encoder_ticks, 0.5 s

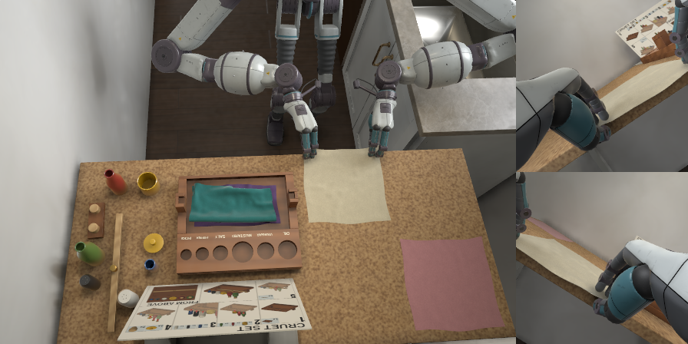R joints 51 48 -56 138 -19 -68 69, 608 -79 8, 60 12 -79, 78 13 61, 13, tips 21 41 152, 30 75 154, 6 75 154. L joints 99 60 -110 140 -21 -75 101, 603 141 7, 60 -8 -79, -78 11 -61, 11, tips 22 -44 152, 30 -74 154, 6 -76 154. Torso joints 436. Base. Camera 1214 -303 1214, -40 4 -91, 3 100 3
2631,2593,1413,3624,1833,1278,2830,13,21,41,152,30,75,154,6,75,154,3177,2736,800,3641,1804,1198,3195,11,22,-44,152,30,-74,154,6,-76,154,436,0,0,2048

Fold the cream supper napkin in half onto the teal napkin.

2626,2594,1413,3635,1833,1269,2828,1,22,52,149,30,69,153,6,72,153,3172,2740,801,3651,1804,1193,3193,4,22,-48,151,30,-70,153,6,-71,153,436,0,0,2048
